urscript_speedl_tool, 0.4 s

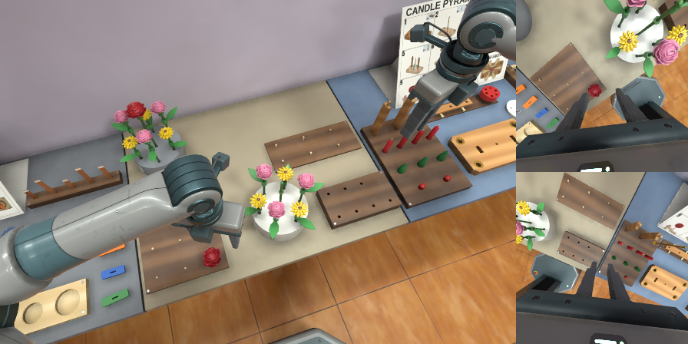R 329 546 407, 0 100 1, 82 0 58, 26. L -102 644 191, 0 100 -1, 98 0 -18, 67. Base. Camera 793, -2 88 48, 100 2 0

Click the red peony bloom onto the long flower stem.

speedl(in_tool([0.000, -0.002, -0.001, 0.00, 0.00, 0.00]), a=5) # right
rq_move(203) # right
speedl(in_tool([-0.023, -0.036, 0.109, 0.01, 0.02, -0.02]), a=5) # left
rq_move(122) # left
set_base([0.000, 0.000, 0.000])
